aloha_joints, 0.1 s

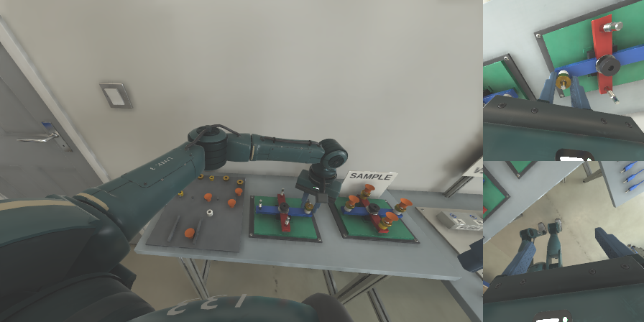R joints 109 71 -84 126 -71 105 -121, 331 -280 258, 0 0 -100, 0 -100 0, 110. L joints 84 5 -93 69 86 -84 -125, 502 -27 69, -1 -1 -100, 16 99 -1, 25. Torso joints 417. Base. Camera 108 36 508, 72 33 -61, 42 -91 0
[1.467, 0.084, -1.632, 1.207, 1.508, -1.467, -2.173, 0.23, 1.897, 1.235, -1.470, 2.205, -1.234, 1.830, -2.120, 1.00, 0.417, 0.000, 0.000, 0.000]

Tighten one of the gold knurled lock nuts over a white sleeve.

[1.478, 0.089, -1.645, 1.221, 1.514, -1.454, -2.679, 0.00, 1.899, 1.234, -1.469, 2.204, -1.232, 1.832, -2.119, 1.00, 0.416, 0.000, 0.000, 0.000]
